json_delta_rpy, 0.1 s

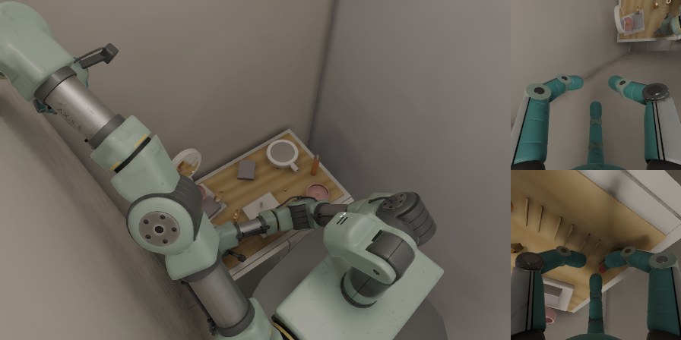R 438 54 33, 18 -8 -98, 17 98 -5, 28, tips 0 -22 133, 19 11 132, -19 11 133. L 585 156 772, 41 -21 -89, -89 -30 -34, 40, tips 0 28 147, 24 -14 146, -24 -14 147. Base. Camera 35 236 1265, 38 -35 -86, -69 -72 -2

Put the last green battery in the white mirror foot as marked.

{"right": {"position": {"x": 1.0, "y": 4.9, "z": -2.2}, "rotation": {"roll": 0.8, "pitch": 1.7, "yaw": 0.0}}, "left": {"position": {"x": 0.3, "y": 0.4, "z": 0.1}}}
